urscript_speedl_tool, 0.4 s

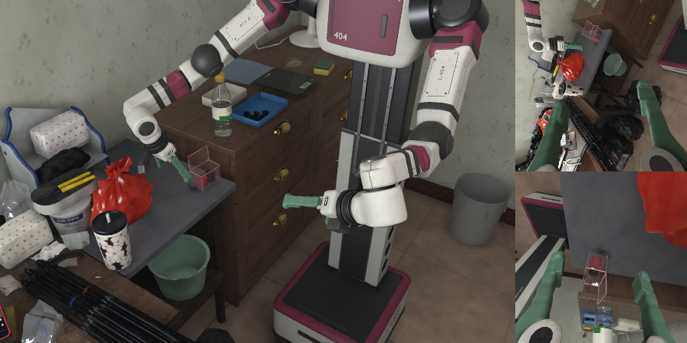R -252 825 1173, 25 92 30, -76 0 65, 100. L 102 659 788, -52 56 64, 81 56 18, 100. Camera 944, -1 58 81, 100 1 0

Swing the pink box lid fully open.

halt
